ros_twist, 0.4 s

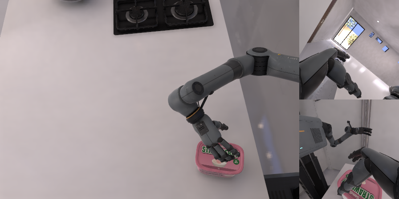R 445 -116 186, -70 11 -71, -4 98 19, 96, tips 17 -9 123, 29 103 124, 6 103 125, -18 102 121. L 451 223 274, 47 -86 -19, -88 -47 -4, 96, tips 17 13 122, 29 -106 124, 6 -107 125, -18 -107 121. Camera 671 247 1166, 3 -49 -87, -100 6 -7

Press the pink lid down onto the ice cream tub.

right_twist: {linear: {x: 0.050, y: -0.063, z: 0.086}, angular: {x: 0.00, y: 0.00, z: 0.00}}
right_gripper: {position: 0.096}
right_thumb: {thumb_x: 0.001, thumb_y: -0.054, thumb_z: -0.034}
right_index: {index_x: 0.007, index_y: 0.053, index_z: -0.039}
right_middle: {middle_x: 0.000, middle_y: 0.056, middle_z: -0.041}
right_ring: {ring_x: -0.007, ring_y: 0.059, ring_z: -0.038}
left_twist: {linear: {x: 0.000, y: 0.000, z: 0.000}, angular: {x: 0.00, y: 0.00, z: 0.00}}
left_gripper: {position: 0.096}
left_thumb: {thumb_x: 0.000, thumb_y: 0.000, thumb_z: 0.000}
left_index: {index_x: 0.000, index_y: 0.000, index_z: 0.000}
left_middle: {middle_x: 0.000, middle_y: 0.000, middle_z: 0.000}
left_ring: {ring_x: 0.000, ring_y: 0.000, ring_z: 0.000}
